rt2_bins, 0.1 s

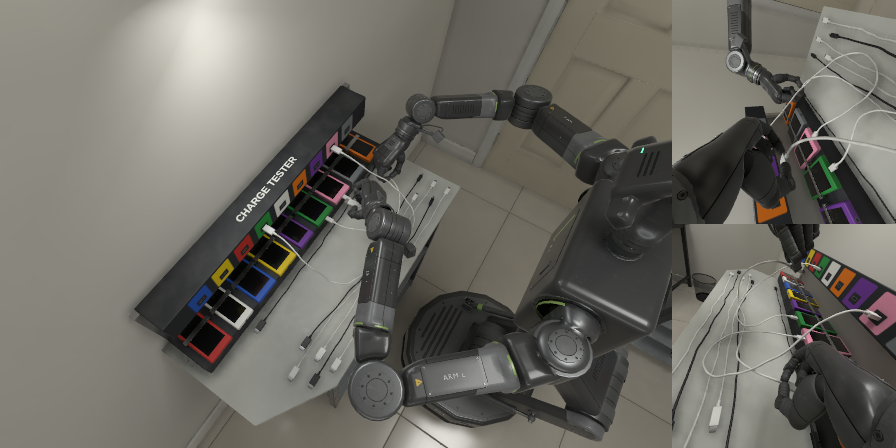R 526 -101 62, -16 18 -97, 42 90 10, 0, tips 18 39 105, 20 53 108, 7 45 62, -10 42 56, -22 41 51. L 531 93 183, 70 8 -71, -10 99 1, 4, tips 17 -33 106, 18 -60 108, 7 -45 63, -10 -43 55, -22 -42 50. Base. Camera 268 551 1049, 27 -39 -88, -83 -56 -1

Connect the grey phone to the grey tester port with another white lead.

0 131 136 127 129 128 134 255 128 128 128 128 128 128 128 128 128 128 128 128 128 128 128 142 126 130 128 128 123 255 128 128 128 128 128 128 128 128 128 128 128 128 128 128 128 128 128 128
